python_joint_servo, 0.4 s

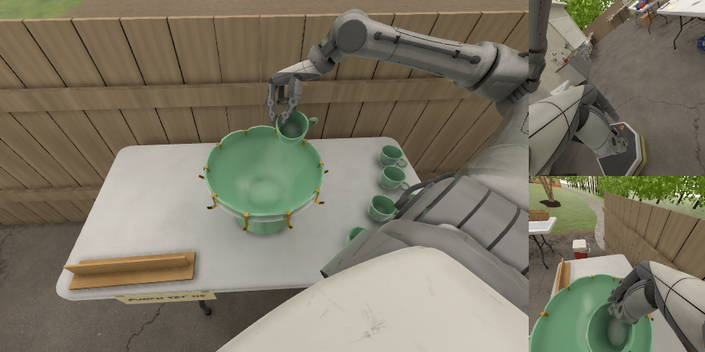R joints 1 88 6 125 108 -58 22, 483 -375 355, -23 41 -88, 94 34 -8, 0, tips 17 41 134, 25 56 135, 6 58 135, -11 47 60. L joints 96 68 -90 116 127 -105 -137, 485 298 353, 0 0 -100, 93 -37 0, 21, tips 14 -25 134, 16 -76 135, 7 -47 80, -11 -43 71. Torso joints 772. Base. Head -38 50. Camera 116 -48 726, 50 -39 -77, -61 -79 0
right.servo_j([0.022, 1.544, 0.105, 2.175, 1.882, -1.016, 0.382])
right.gripper.move(0.000)
right.move_thumb(0.017, 0.041, 0.134)
right.move_index(0.025, 0.056, 0.135)
right.move_middle(0.006, 0.058, 0.135)
right.move_ring(-0.011, 0.047, 0.060)
left.servo_j([1.674, 1.195, -1.568, 2.023, 2.224, -1.825, -2.391])
left.gripper.move(0.021)
left.move_thumb(0.014, -0.025, 0.134)
left.move_index(0.016, -0.076, 0.135)
left.move_middle(0.007, -0.047, 0.080)
left.move_ring(-0.011, -0.043, 0.071)
torso.move(0.772)
base.move(0.000, 0.000, 0.000)
head.move(-0.657, 0.878)

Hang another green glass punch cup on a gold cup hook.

right.servo_j([0.608, 1.352, -0.376, 2.192, 1.637, -1.210, 0.441])
right.move_thumb(0.017, 0.058, 0.128)
right.move_index(0.023, 0.047, 0.132)
right.move_middle(0.006, 0.051, 0.131)
left.servo_j([1.678, 1.198, -1.565, 2.021, 2.229, -1.829, -2.393])
left.gripper.move(0.020)
left.move_thumb(0.015, -0.024, 0.134)
left.move_ring(-0.011, -0.044, 0.071)
torso.move(0.769)
